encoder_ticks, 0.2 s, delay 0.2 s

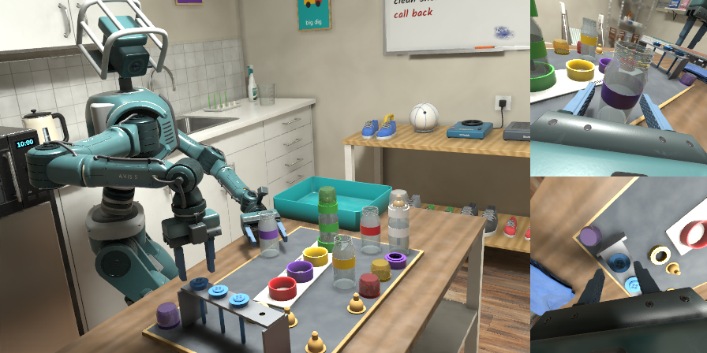R joints 88 132 -93 108 89 -86 52, 121 -613 948, -1 0 -100, 97 24 -1, 52. L joints 50 -12 -93 60 -27 12 -102, 351 -339 860, -1 -98 -19, -100 0 1, 79. Torso joints 401. Base. Camera 51 -1553 1421, 23 93 -29, 96 -26 -8
3053,3550,987,3279,3063,1073,2644,52,2615,1911,986,2735,1736,2186,889,79,401,0,0,2048

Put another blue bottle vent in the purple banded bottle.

3055,3545,950,3284,3050,1106,2654,52,2615,1911,986,2735,1736,2186,889,79,401,0,0,2048
